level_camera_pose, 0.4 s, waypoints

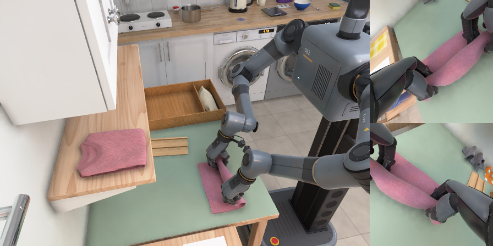R 116 848 728, 31 95 3, -93 31 -19, 10, tips 17 34 123, 25 61 124, 6 59 123, -14 43 56. L 154 848 571, 30 95 10, 93 -31 17, 10, tips 18 -31 123, 25 -59 123, 6 -58 123, -14 -43 57. Base. Camera 1699, -3 64 77, 100 5 0
R529712432531595503407531481010t500500500i500500500m500500500r500500500 L539712393530595510593469517010t500500500i500500500m500500500r500500500 B500500500

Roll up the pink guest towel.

R527711432553584507417553484000t501512496i500496499m500497499 L537712392552584513583446515000t500488497i500505499m500503499
